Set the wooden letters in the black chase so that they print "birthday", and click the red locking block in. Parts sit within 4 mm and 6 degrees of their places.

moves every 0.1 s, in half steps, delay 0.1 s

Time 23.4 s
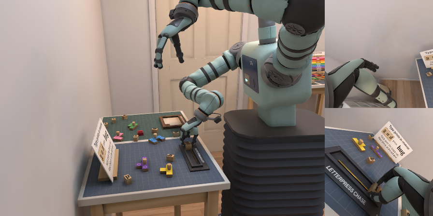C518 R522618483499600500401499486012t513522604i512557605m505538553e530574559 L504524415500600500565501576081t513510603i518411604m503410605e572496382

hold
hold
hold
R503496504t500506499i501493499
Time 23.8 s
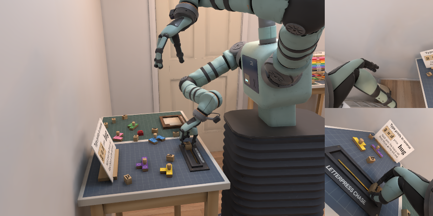C518 R522619483500600500401500485012t513522604i513556605m505538553e530574560 L504524415500600500565501576081t513510603i518411604m503410605e572496382

Rt499500500i500499500
Rt500499500i500501500
Rt500498500i500501500
R502494502t500498500i500502500
R502492502t500497500i500502500
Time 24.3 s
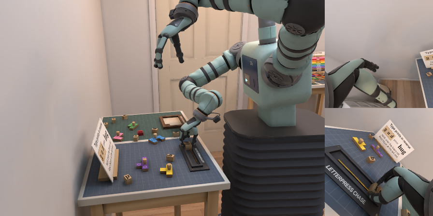C518 R522618483500600500401500485015t513520604i512558605m505538553e530574560 L504524415500600500565501576081t513510603i518411604m503410605e572496382

R500484502t500493500i500507500m500499504
R500474502m500500505
R502462502m500500506
R502452502m500500505
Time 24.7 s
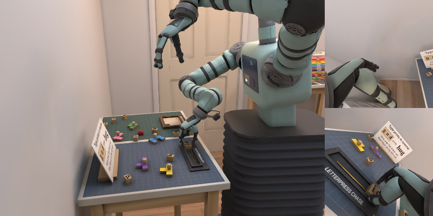C518 R522615483500600500401500485023t513515604i512564605m505537556e529573560 L504524415500600500565501576081t513510603i518411604m503410605e572496382

R502452502m500499504
R502458502m500499503
R502466502
R502474500
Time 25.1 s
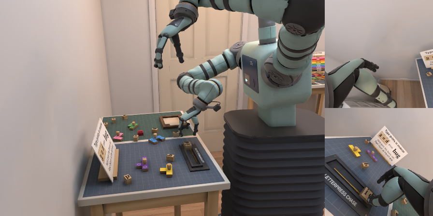C518 R522605483500600500401500485026t513513604i512566605m505536561e526567559 L504524415500600500565501576081t513510603i518411604m503410605e572496382

R502484500
hold
hold
hold
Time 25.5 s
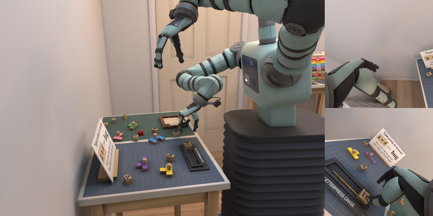C518 R522603483500600500401500485026t513513604i512566605m505536562e526566558 L504524415500600500565501576081t513510603i518411604m503410605e572496382

B500498503
B499493513
B498486528
R505496507500500500500 B498479542
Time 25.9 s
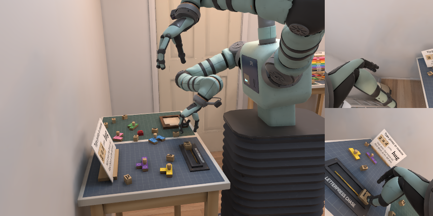C518 R523603481500600500402500481026t513513604i512566605m505536562e524566558 L508525413500600500561500579081t513510603i518411604m503410605e578496384

R505496507 B498473553
B498469561
B498466568
B498464571
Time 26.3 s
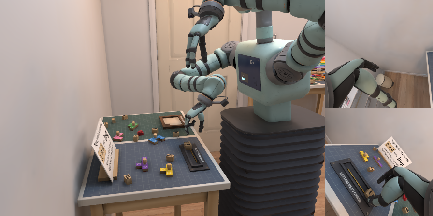C518 R528603480500600500406500466026t513513604i512566605m505536562e518566555 L525524410500600499548501588081t513510603i518411604m503410605e594496390

B498464571
B498466567
B498469560
B498474551
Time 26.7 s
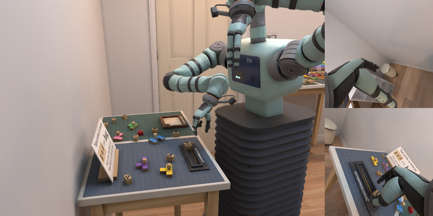C518 R535603478500600500415500447026t513513604i512566605m505536562e509566549 L546524409500600499528501596081t513510603i518411604m503410605e619496404

B498480540
B499487527
B499494512
hold
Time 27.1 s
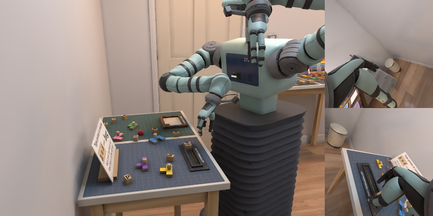C518 R539603477500600500422500438026t513513604i512566605m505536562e505566544 L557524410500600499518501598081t513510603i518411604m503410605e632496415

hold
hold
hold
hold
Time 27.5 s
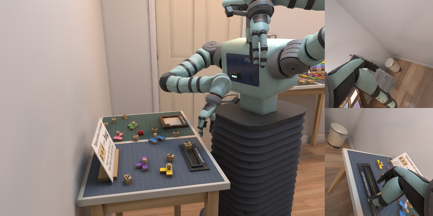C518 R539603477500600500422500438026t513513604i512566605m505536562e505566544 L558524409500600500518500598081t513510603i518411604m503410605e633496415

R483498519500496500500
R464498535500492500500
R442498551500488500500
R424498565500482502500
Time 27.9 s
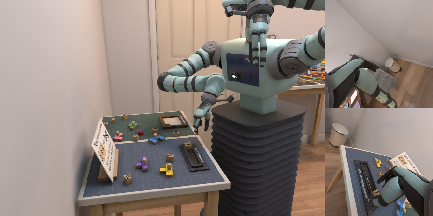C518 R534603482500600500424500435026t513513604i512566605m505536562e502566550 L558524409500600500518501598081t513510603i518411604m503410605e633496415

R414500573502478502500
R410500577502476502500
R410500577500474502500
R410500577500472502500
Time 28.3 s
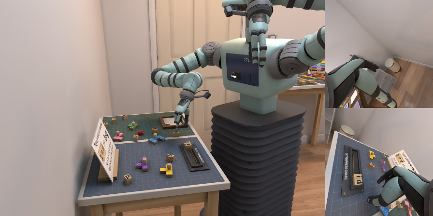C518 R514604498499600501437500423026t513513604i512566605m505536562e494565577 L557524410500600500518501598081t513510603i518411604m503410605e633496415

R410500577503470504500
R410498577503468504500
R410498575500466502500
R410500575500466502500
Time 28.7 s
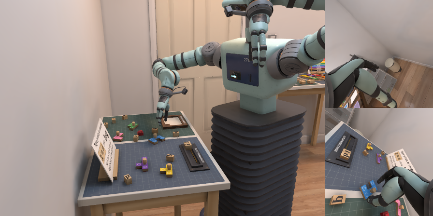C518 R494604515496600502457500410026t513513604i512566605m505536562e495556606 L558524410500600499518501598081t513510603i518411604m503410605e633496415

R410500575501468504500
R410498575501468504500
R410500575501466504500
R408500576501468504500
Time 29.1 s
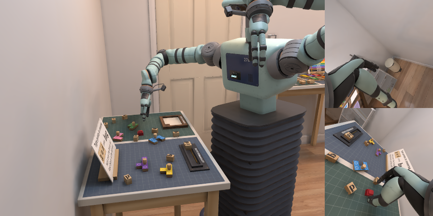C518 R473605532495600501480500402026t513513604i512566605m505536562e500545622 L558524410500600499518501598081t513510603i518411604m503410605e633496415

R410498575501468504500
R412500577501468504500
R412500577499470504500
R412500575499472504500
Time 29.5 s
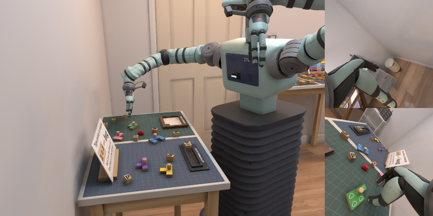C518 R453605550492600499504500400026t513513604i512566605m505536562e502545625 L557524410500600499518501598081t513510603i518411604m503410605e633496415

R410500575501474504500
R413504571503476504500
R431520557503482504500
R453536541503486504500
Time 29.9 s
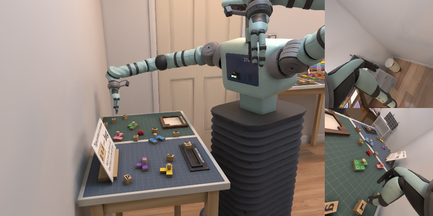C518 R433607566491600496523498403026t513513604i512566605m505536562e497551615 L557524410500600499518501598081t513510603i518411604m503410605e633496415

R477538520e481528430
R497528505e492524459
R504514499e496514480
Re496504491
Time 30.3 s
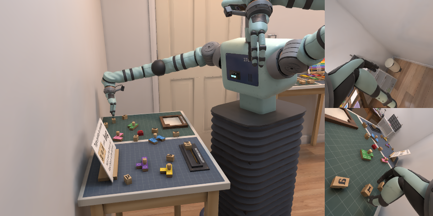C518 R428614571490599496527499404026t513513604i512566605m505536562e494557602 L557524410500600499518501598081t513510603i518411604m503410605e633496415

hold
hold
hold
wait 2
R508496497
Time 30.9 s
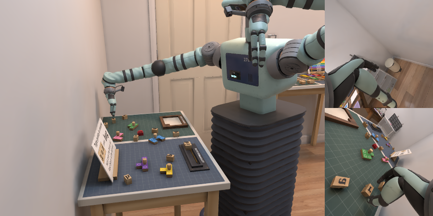C518 R428615570490599497527500404026t513513604i512566605m505536562e494557602 L557524410500600499518501598081t513510603i518411604m503410605e633496415

hold
hold
R506504501500498500500t500501500i500498500
R508514501t500505500i500495500
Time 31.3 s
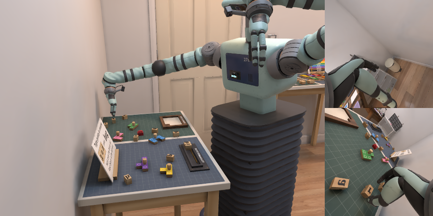C518 R428615570490599497527500404026t513513604i512566605m505536562e494558603 L557524410500600499518501598081t513510603i518411604m503410605e633496415

R508518501i500495500
R506518501t500505500i500494500
R504512499t500504500i500494500
R504506499t500504500i500494500
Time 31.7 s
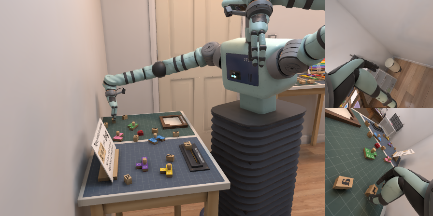C518 R429619570490599497528500404019t513517605i512561605m505536562e494560602 L557524410500600499518501598081t513510603i518411604m503410605e633496415

Rt500504500i500494500
Rt500500499i500498500
Rt500505499i501494498
R502494502t501510498i502489497m500500498
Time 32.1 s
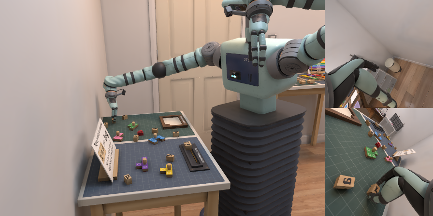C518 R429620570490599497528500404014t513519605i512556606m506536562e494560601 L557524410500600499518501598081t513510603i518411604m503410605e633496415

R504480499t501514497i502487496m500500497
R508462497500498500500
R519446484498492500500t501515496i502487496m500500497
R537440467498486500500m500500497
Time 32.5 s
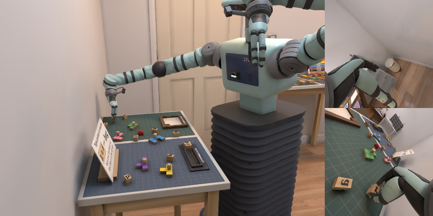C518 R430616570490599497529500404013t513520604i513555605m506536559e495559604 L557524410500600499518501598081t513510603i518411604m503410605e633496415

R561460446500480500500
R578484429500474498500t501514497m500500497
R585496419500468498500
R587498417500464498500e499506492
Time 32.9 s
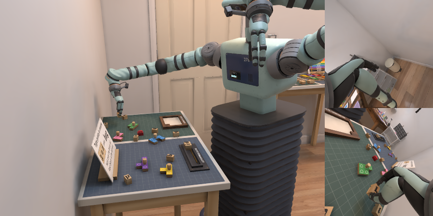C518 R441608558490599496542500409012t513521604i513555605m506536556e497557612 L558524410500600499518501598081t513510603i518411604m503410605e633496415

R587498419498464498500m500501498e493506483
R587498419498462498500
R587496419500460498500
R585496419500458498500
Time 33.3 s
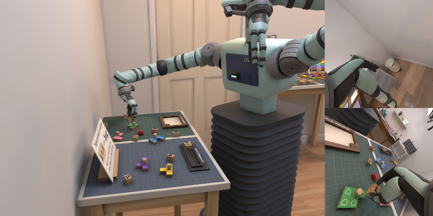C518 R460609540492599493566500424013t513521604i513555605m506537554e497559610 L557524410500600499518501598081t513510603i518411604m503410605e633496415

R585498419498458498500
R585498419498458500500
R583496420500458500500
R583496420500458498500
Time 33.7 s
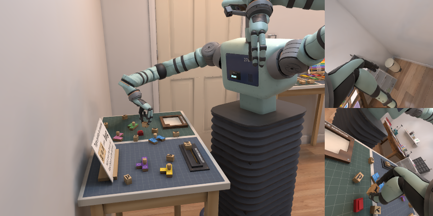C518 R478609522495599491586500449013t513521604i513555605m506537553e494562598 L557524410500600499518501598081t513510603i518411604m503410605e633496415

R585496421500460498500
R585496421500462500500
R583496422498464500500
R581496422498464500500
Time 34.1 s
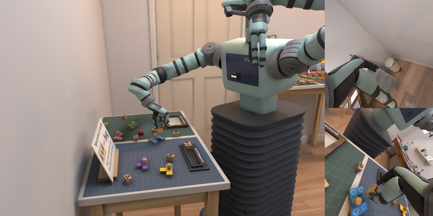C518 R497609504498600491598500478013t513521604i513555605m506537553e493564580 L558524410500600499518501598081t513510603i518411604m503410605e633496415

R583498422500466500500
R582498424500470500500
R571500434498476500500
R559502446498484500500
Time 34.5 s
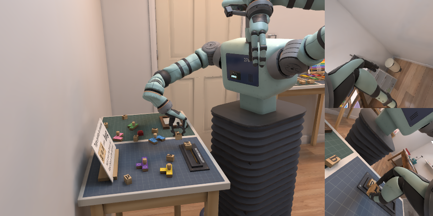C518 R515609486501600491600500505013t513521604i513555605m506537553e498565557 L558524409500600499518501598081t513510603i518411604m503410605e633496415

R537510469498490500500
R516516489498494500500
R506510499t502514496
hold
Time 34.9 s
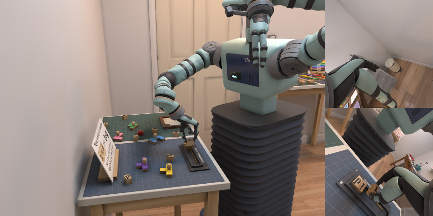C518 R524611477501600490599500514013t513521604i513555605m506537553e503566547 L558524409500600499518501598081t513510603i518411604m503410605e633496415

hold
hold
hold
hold
hold
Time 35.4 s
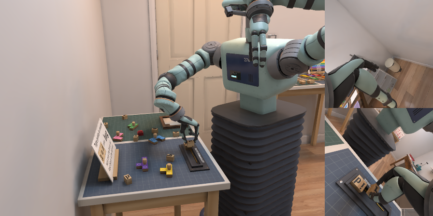C518 R524612477501599490599500514013t513521604i513555605m506537553e503566547 L558524409500600500518501598081t513510603i518411604m503410605e633496415

R497498505
hold
R499498504
hold
hold
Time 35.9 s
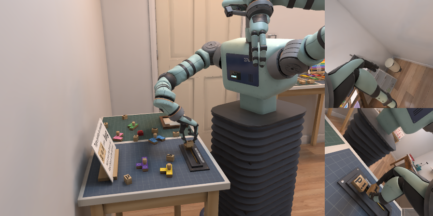C518 R523612477501599490599500514013t513521604i513555605m506537553e503566547 L558524409500600499518501598081t513510603i518411604m503410605e633496415

R503504506498498509500
R503512508497498517500
R503514506498500521500
R505512505497500519500
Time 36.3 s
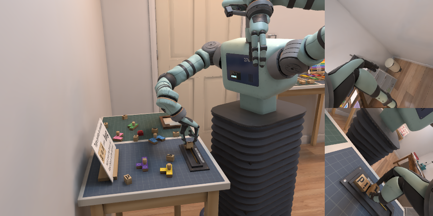C518 R523614478493599489599509515013t513521604i513555605m506537553e503567548 L558524409500600499518501598081t513510603i518411604m503410605e633496415

R505508503
R503504504498500502500
R505502503
R505502503
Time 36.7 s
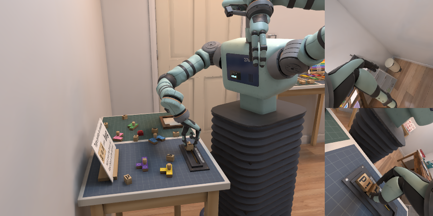C518 R524616478487598488598515515013t513521604i513555605m506537553e503568549 L558524409500600499518501598081t513510603i518411604m503410605e633496415

R501502504501500494500
R499502504501500486500
R495502505503500481500
R493504507502498479500
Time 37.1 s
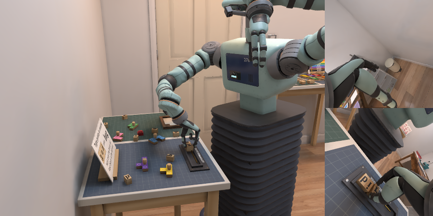C518 R524618478494599489599508515013t513520604i513554605m506537553e503569549 L558524409500600499518501598081t513510603i518411604m503410605e633496415

R495502507501498486500
R499500506
hold
R501498504
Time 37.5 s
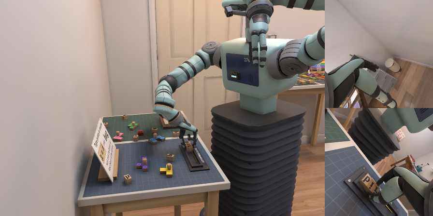C518 R523619479502599490599499516013t513520604i513554605m506537553e504570549 L558524409500600499518501598081t513510603i518411604m503410605e633496415

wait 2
Rt501507499i501494499
R501496504t501500500i500499500
Rt500499500i500501500
Rt500498500i500501500
R500496502t500498500i500502500
R500492502t500497500i500503500
R502484502t500493500i500509500m500499503
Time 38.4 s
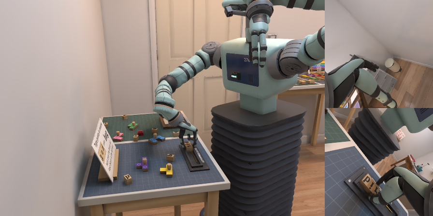C518 R523618479502599490599500515018t513517604i513558606m506537553e504570549 L558524409500600499518501598081t513510603i518411604m503410605e633496415

R503474504t500495500m500499506
R501462504t500497500m500499506
R497452505500502500500m500500505
R479454518500508500500m500500504
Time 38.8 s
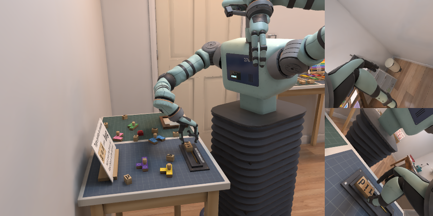C518 R523612479502599490599500515026t513512604i513565606m506536559e502567549 L558524409500600499518501598081t513510603i518411604m503410605e633496415

R457462534498514500500
R434478553496522499500
R418492564496528499500
R413498569496532499500
